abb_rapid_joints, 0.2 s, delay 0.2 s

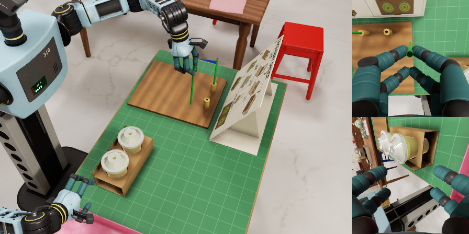R joints 19 54 1 95 -68 101 -70, 435 -284 177, -1 82 -57, 2 -57 -82, 59, tips 19 -38 120, 19 38 120, -19 38 120, -19 -38 120. L joints 103 45 -81 88 -92 97 -49, 563 224 281, 27 -1 -96, -3 -100 0, 3, tips 19 9 130, 19 -10 130, -19 -7 130, -19 5 130. Torso joints 653. Base. Camera 853 -655 1125, -23 60 -77, 93 38 2
T_ROB_R: MoveAbsJ [19.2,54.3,1.3,95.1,-67.8,100.9,-70.0], vmax, fine, tool0;
T_ROB_R: g_MoveTo 58.9;
T_ROB_R: Set_thumb [18.6,-37.5,120.1];
T_ROB_R: Set_index [18.6,37.6,119.9];
T_ROB_R: Set_middle [-18.6,37.9,119.9];
T_ROB_R: Set_ring [-18.6,-37.9,120.1];
T_ROB_L: MoveAbsJ [103.1,44.9,-81.0,87.8,-92.0,96.7,-49.0], vmax, fine, tool0;
T_ROB_L: g_MoveTo 3.1;
T_ROB_L: Set_thumb [18.7,8.9,130.2];
T_ROB_L: Set_index [18.6,-10.3,130.3];
T_ROB_L: Set_middle [-18.6,-6.8,130.3];
T_ROB_L: Set_ring [-18.6,4.6,130.5];
Set_torso [653.0];
Set_base [0.0,0.0,0.0];

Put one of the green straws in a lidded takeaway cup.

T_ROB_R: MoveAbsJ [19.1,54.3,1.3,95.1,-67.9,100.9,-70.0], vmax, fine, tool0;
T_ROB_R: Set_thumb [18.6,-37.7,120.2];
T_ROB_R: Set_index [18.6,37.7,120.5];
T_ROB_R: Set_middle [-18.6,38.0,120.4];
T_ROB_R: Set_ring [-18.6,-37.7,119.8];
T_ROB_L: MoveAbsJ [106.0,33.8,-77.8,93.9,-86.0,99.4,-43.5], vmax, fine, tool0;
T_ROB_L: g_MoveTo 0.0;
T_ROB_L: Set_thumb [18.7,3.7,128.3];
T_ROB_L: Set_index [18.6,0.1,125.8];
T_ROB_L: Set_middle [-18.6,2.7,125.6];
T_ROB_L: Set_ring [-18.6,-6.1,125.5];
